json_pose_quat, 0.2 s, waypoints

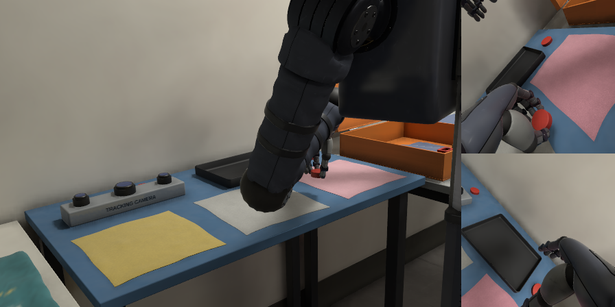R 459 -311 243, 0 0 -100, 100 0 0, 96, tips 15 -12 123, 21 106 124, 4 106 125, -13 107 122, -28 104 102. L 309 -162 70, 2 -1 -100, -82 57 -2, 30, tips 15 -25 124, 22 -71 126, 3 -70 125, -12 -62 122, -28 -64 109. Base. Camera -254 855 441, 62 -74 -26, -77 -63 -6
{"right": {"position": [0.459, -0.311, 0.243], "rotation": [0.000, -0.707, -0.707, 0.000], "gripper": 0.096, "thumb": [0.015, -0.012, 0.123], "index": [0.021, 0.106, 0.124], "middle": [0.004, 0.106, 0.125], "ring": [-0.013, 0.107, 0.122], "little": [-0.028, 0.104, 0.102]}, "left": {"position": [0.309, -0.162, 0.070], "rotation": [0.004, -0.461, 0.887, -0.010], "gripper": 0.030, "thumb": [0.015, -0.025, 0.124], "index": [0.022, -0.071, 0.126], "middle": [0.003, -0.070, 0.125], "ring": [-0.012, -0.062, 0.122], "little": [-0.028, -0.064, 0.109]}, "base": [0.000, 0.000, 0.000]}

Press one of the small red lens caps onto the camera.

{"right": {"position": [0.459, -0.311, 0.242]}, "left": {"position": [0.318, -0.153, 0.108], "rotation": [0.004, -0.469, 0.883, -0.010], "gripper": 0.016, "thumb": [0.018, -0.054, 0.114], "index": [0.020, -0.048, 0.119], "middle": [0.004, -0.059, 0.121]}}
